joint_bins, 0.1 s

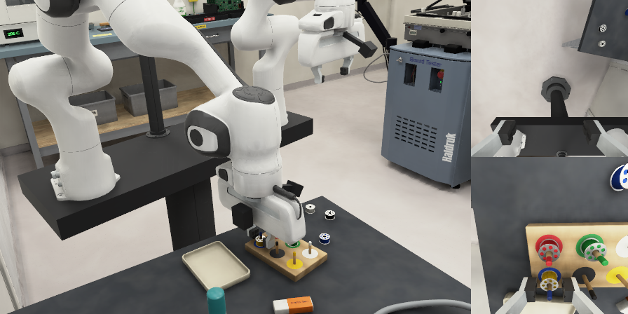R joints -1 33 10 110 -9 38 -75, 679 -257 33, 0 0 -100, 100 0 0, 29. L joints 22 3 6 117 0 60 28, 558 100 256, 0 0 -100, 0 -100 0, 80. Camera 1193 -709 516, -71 56 -42, 64 77 -6

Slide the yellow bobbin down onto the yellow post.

128 128 128 128 128 128 128 30 128 128 128 128 128 128 128 255
